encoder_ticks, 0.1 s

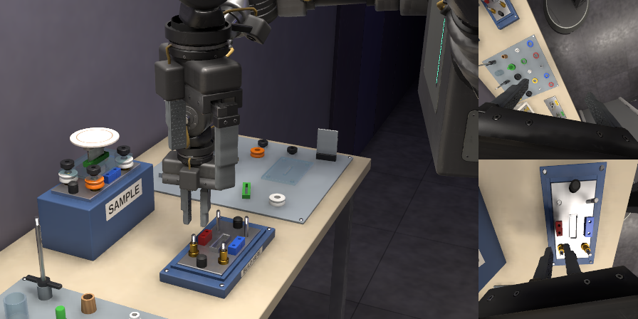R joints 86 6 -111 84 -68 -2 85, 515 -59 87, 0 0 -100, -100 10 0, 22. L joints 147 47 -133 123 -73 32 -166, 419 361 399, 0 -1 -100, -61 79 0, 110. Torso joints 897. Camera 267 1093 728, 13 -90 -41, -99 -15 1
3027,2112,787,3007,1272,2026,3010,22,3721,2587,536,3447,1213,2407,157,110,897

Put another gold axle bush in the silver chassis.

3036,2202,787,3075,1272,2013,2984,29,3721,2585,537,3446,1213,2407,158,110,897
